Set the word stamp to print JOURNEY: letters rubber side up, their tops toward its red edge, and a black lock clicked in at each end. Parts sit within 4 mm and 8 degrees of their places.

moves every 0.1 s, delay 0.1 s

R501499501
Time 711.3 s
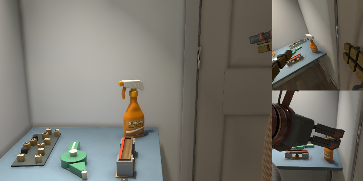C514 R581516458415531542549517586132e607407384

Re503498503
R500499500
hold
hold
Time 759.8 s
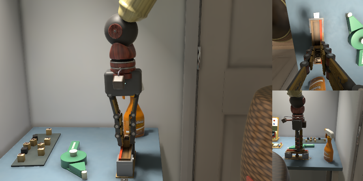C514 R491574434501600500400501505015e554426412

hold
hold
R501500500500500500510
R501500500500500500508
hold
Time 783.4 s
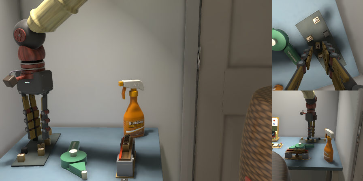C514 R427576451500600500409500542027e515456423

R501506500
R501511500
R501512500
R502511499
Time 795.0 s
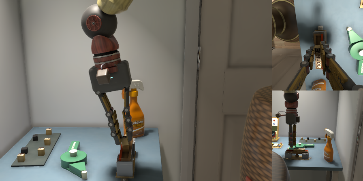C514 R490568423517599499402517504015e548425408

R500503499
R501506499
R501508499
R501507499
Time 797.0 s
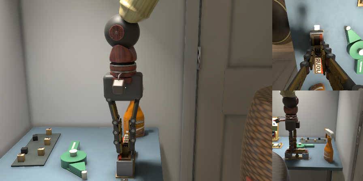C514 R490574424500600500400500505015e554425408

hold
hold
hold
hold
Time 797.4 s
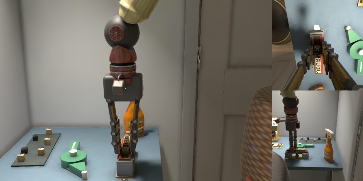C514 R490575424500600500400500505025e554425408

R502497500
R501492500
R500486500
R499479501
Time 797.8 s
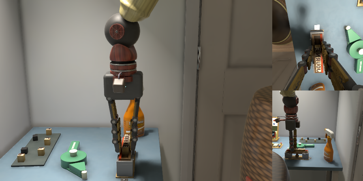C514 R491573424500600500400500505023e555425408

R496475504500500500507
R487481511
R478492518500499500500
R467499527
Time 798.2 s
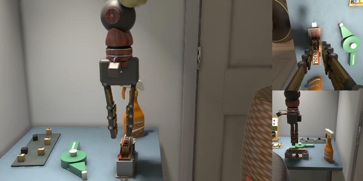C514 R487565428500600500400500504025e557421408

R461500533500498500500
R459500536500498500500
R459501536500498501500
R458501536501498501500
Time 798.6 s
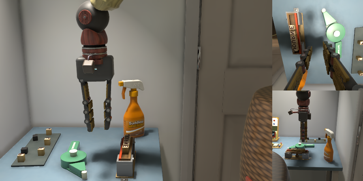C514 R470566442501600499400501502030e545427415

R458502536502497501500
R458504536503497501500
R458505536503498501500
R458506535503498501500
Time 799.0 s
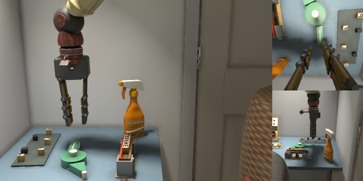C514 R451568458501600501400501498030e532438424

R459507535503498501500
R461509533503498502500
R465510530504497502500
R472509524
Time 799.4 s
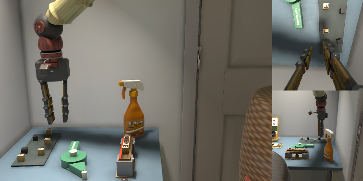C514 R434572473501600504400501495030e520452432

R478508518503498501500
R486505512503499502500
R492503506
R497499503
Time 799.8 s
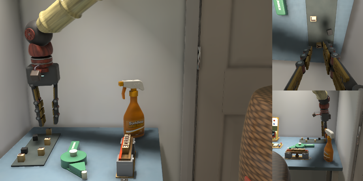C514 R425576480500600508400500493030e513463435

R500499500501499500500
Re499510498
hold
hold
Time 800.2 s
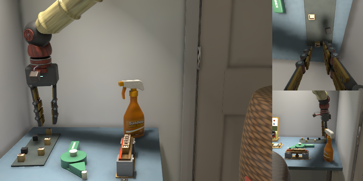C514 R425576481500600509400500492030e513465436

R501501499
R501506498
R501511498
R501512499
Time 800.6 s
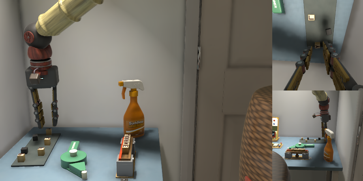C514 R424579480500600509400500492030e513466435

R502510499
R501505499500501501500
R501501499
hold
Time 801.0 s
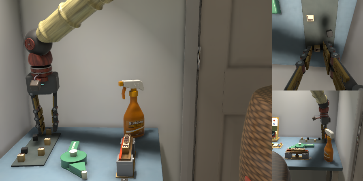C514 R424583480499600508400500493030e512469436

hold
R501497500500500500470
hold
hold
R501498499
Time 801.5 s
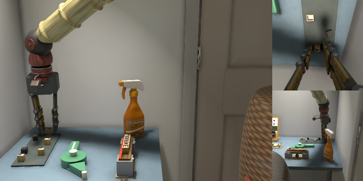C514 R425583480499600508400500493030e512469436

hold
hold
hold
hold
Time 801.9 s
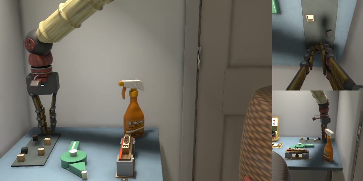C514 R424583480499600508400500493016e512469436

hold
hold
hold
hold
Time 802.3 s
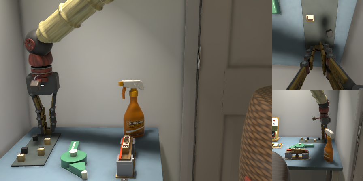C514 R424583480499600508400500493015e512469436

R501492499
R501485499
R502474499e502493498
R505466497500499500500e504486496
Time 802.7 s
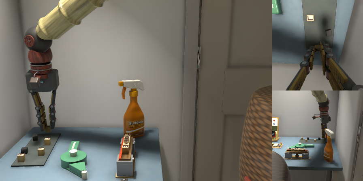C514 R424579480499600508400500493015e512467436

R511465491500494500500e509479493
R518468484500487500500
R529480475500477499500
R536487468500468499500
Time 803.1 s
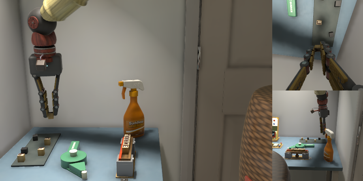C514 R430567475497600509402499479015e518455432

R540493464499459499500
R540495464499452499500
R540497465499448499500
R541499465500447499500
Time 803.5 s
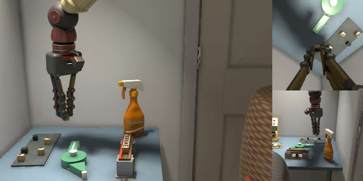C514 R446564460493600506434500425015e531440424

R541499464501446499500
R540499464502446499500
R540498464503447499500e526485483
R540499465503447500500e528486482
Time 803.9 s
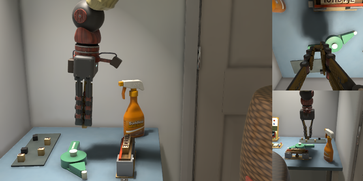C514 R463565445490599503507504400015e544429417

R541499465503447501500e529487483
R540499466503447502500e530488484
R537501467503448503500
R532502470502450503500
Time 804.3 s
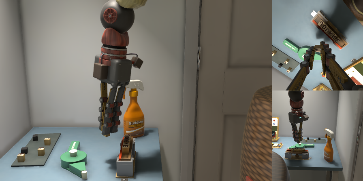C514 R480565430486599500575511435015e558423409

R526502476501458503500
R520502482500466504500
R514502488500476503500
R508501494500486502500
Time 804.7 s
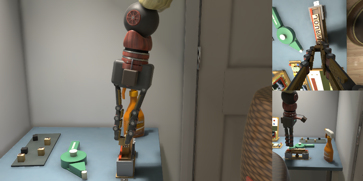C514 R490567421482598494598517487015e568421406

R504500497500494500500
R502499499500498500500
R501499500
hold
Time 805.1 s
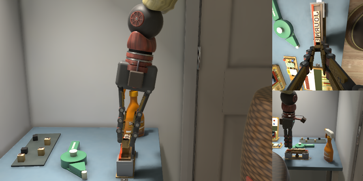C514 R492567419482598492598517495015e570421405

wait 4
R501499501
hold
hold
hold
R501503499
